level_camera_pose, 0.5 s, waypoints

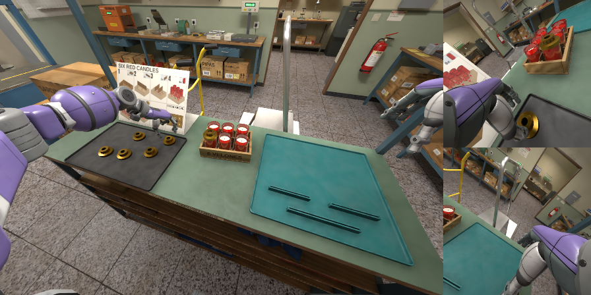R 380 201 247, 0 100 0, 33 0 94, 96, tips 15 -12 123, 21 106 124, 4 106 125, -13 107 122. L -249 441 527, 0 100 0, -75 0 -66, 51, tips 15 -14 124, 24 -80 125, 6 -80 125, -10 -40 66. Base. Camera 507, 0 72 70, 100 0 0
R595550312500600500533500594096t500500500i500500500m500500500r500500500 L438610382500600500425500434051t500500500i500500500m500500500r500500500 B500500500

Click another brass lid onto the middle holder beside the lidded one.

L436613382500600500425500434051t500501500i500499501
